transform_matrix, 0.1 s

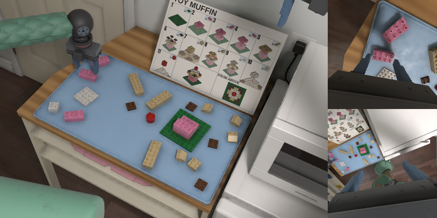R 519 -429 581, 0 0 -100, -48 -88 0, 110. L 802 171 52, 0 0 -100, -16 -99 0, 64. Camera -105 -216 1079, 60 6 -79, 17 -98 5
right matrix: 0.880 -0.475 -0.001 0.519 -0.475 -0.880 0.003 -0.429 -0.002 -0.002 -1.000 0.581; gripper: 0.110
left matrix: 0.986 -0.165 -0.001 0.802 -0.165 -0.986 0.002 0.171 -0.002 -0.001 -1.000 0.052; gripper: 0.064

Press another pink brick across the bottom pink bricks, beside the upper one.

left matrix: 0.986 -0.165 -0.001 0.802 -0.165 -0.986 0.002 0.169 -0.001 -0.001 -1.000 0.047
